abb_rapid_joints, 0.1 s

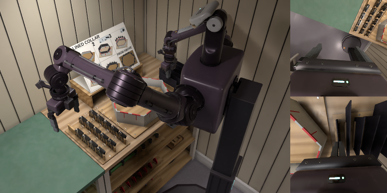R joints 89 69 -123 80 -55 5 -62, 439 -483 96, 0 1 -100, -25 -97 -1, 2. L joints -20 139 20 93 -77 44 116, 470 393 467, 0 0 -100, 0 -100 0, 110. Torso joints 881. Base. Camera -194 960 1313, 36 -65 -67, -87 -49 0
T_ROB_R: MoveAbsJ [88.6,68.7,-123.2,80.3,-55.3,5.3,-62.0], vmax, fine, tool0;
T_ROB_R: g_MoveTo 2.3;
T_ROB_L: MoveAbsJ [-20.1,139.0,19.5,93.4,-76.9,44.4,116.3], vmax, fine, tool0;
T_ROB_L: g_MoveTo 110.0;
Set_torso [881.2];
Set_base [0.0,0.0,0.0];

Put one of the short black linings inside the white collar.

T_ROB_R: MoveAbsJ [90.5,70.1,-122.7,81.8,-57.6,4.8,-62.3], vmax, fine, tool0;
T_ROB_R: g_MoveTo 0.4;
T_ROB_L: MoveAbsJ [-20.0,138.9,19.5,93.5,-76.9,44.4,116.3], vmax, fine, tool0;
Set_base [-0.1,0.0,0.0];
